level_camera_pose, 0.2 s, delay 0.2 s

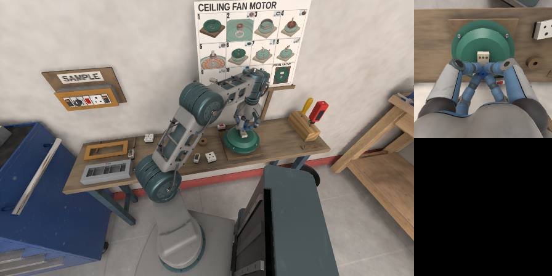R 187 561 591, -1 100 7, -82 -5 57, 15, tips 0 -17 156, 17 0 156, 0 18 157, -17 0 156. Base. Head -78 48. Camera 702, 0 74 67, 100 0 0
R547640398499600507418495557015t500500500i500500500m500500500r500500500 B500500500 E500500

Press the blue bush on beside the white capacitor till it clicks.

R547640398499600508418495557023t500495500i505500500m500505500r495500500
